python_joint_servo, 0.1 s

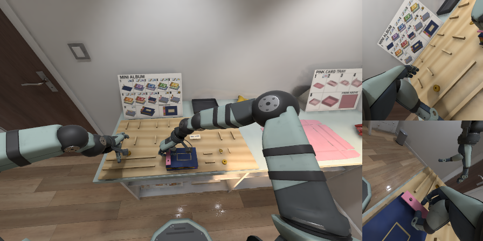R joints 118 9 41 96 3 -27 -77, 441 44 65, -10 -2 -99, -2 100 -2, 9, tips 15 23 91, 15 53 92, 6 37 53, -9 35 47. L joints 137 54 43 131 56 19 -21, 458 248 117, -1 1 -100, -100 -1 1, 81, tips 13 25 94, 18 -104 95, 4 -105 96, -11 -105 93. Torso joints 679. Base. Camera 136 -3 615, 70 -4 -71, -6 -100 0
right.servo_j([2.055, 0.151, 0.713, 1.673, 0.059, -0.467, -1.340])
right.gripper.move(0.009)
right.move_thumb(0.015, 0.023, 0.091)
right.move_index(0.015, 0.053, 0.092)
right.move_middle(0.006, 0.037, 0.053)
right.move_ring(-0.009, 0.035, 0.047)
left.servo_j([2.382, 0.939, 0.754, 2.280, 0.976, 0.338, -0.372])
left.gripper.move(0.081)
left.move_thumb(0.013, 0.025, 0.094)
left.move_index(0.018, -0.104, 0.095)
left.move_middle(0.004, -0.105, 0.096)
left.move_ring(-0.011, -0.105, 0.093)
torso.move(0.679)
base.move(0.000, 0.000, 0.000)

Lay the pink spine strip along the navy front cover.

right.servo_j([2.047, 0.149, 0.711, 1.669, 0.056, -0.467, -1.341])
right.gripper.move(0.000)
right.move_thumb(0.014, 0.027, 0.089)
right.move_index(0.016, 0.046, 0.089)
right.move_ring(-0.009, 0.035, 0.048)
left.move_thumb(0.013, 0.026, 0.094)
left.move_index(0.018, -0.103, 0.095)
left.move_ring(-0.011, -0.104, 0.093)
